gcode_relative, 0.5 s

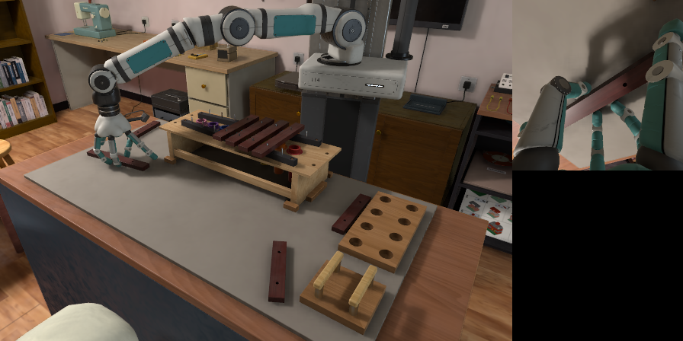R 527 -579 28, 0 0 -100, 100 -10 0, 45, tips 0 -30 146, 111 -36 131, 18 25 146, -18 24 147, -113 -37 129. Base. Camera 1327 190 571, -81 -31 -50, -36 93 0

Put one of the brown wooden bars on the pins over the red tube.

G91 G1 X-0.3 Y-0.5 Z-1.4 A0.0 B0.0 C0.0 S17.0
M100 (thumb) 0.0 4.5 0.3
M100 (middle) -6.9 -7.8 1.1
M100 (ring) 4.3 -5.0 0.4
